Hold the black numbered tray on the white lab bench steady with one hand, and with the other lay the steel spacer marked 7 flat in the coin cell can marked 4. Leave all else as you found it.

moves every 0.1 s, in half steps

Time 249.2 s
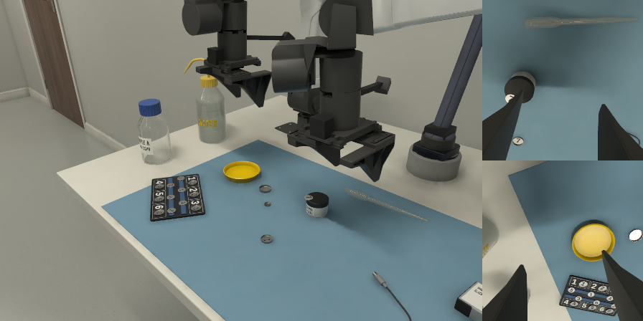C528 R503566450502600501562499422075 L544576393502600501561500420075

R500500500500500500497 L500500500500500500495
R503502492 L502500501501498503500
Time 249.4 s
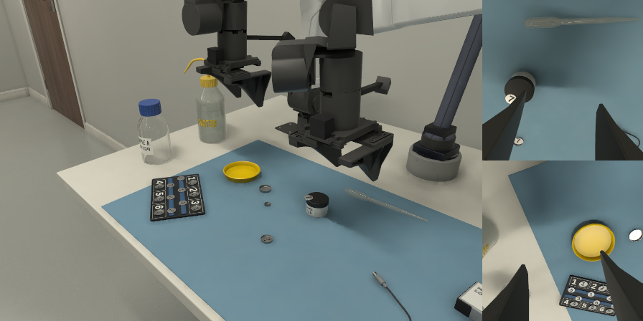C528 R503566450502600501562499422072 L544576393501600501561500421070

R509504480497496501491 L506500500499498508486
R521510456497492503500 L513496500501496517500
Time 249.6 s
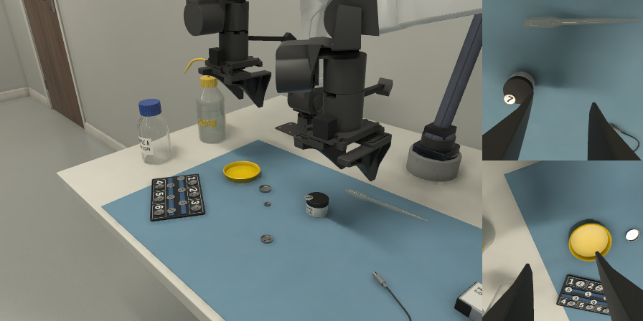C528 R504566448501600500563499423063 L545577393498600501561501421056

R534518429494488506491 L516492501502492526487
R542522411494488506500 L522492505502492532500
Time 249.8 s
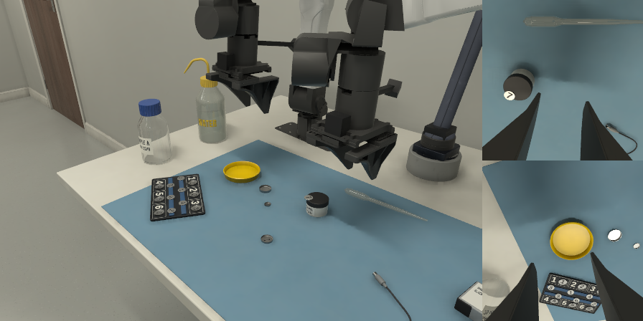C528 R508568440499600497567499426054 L547576393489599501563508423043

R543522407494488506491 L523494506502492532486
R542522404494486506500 L524496504504492533500
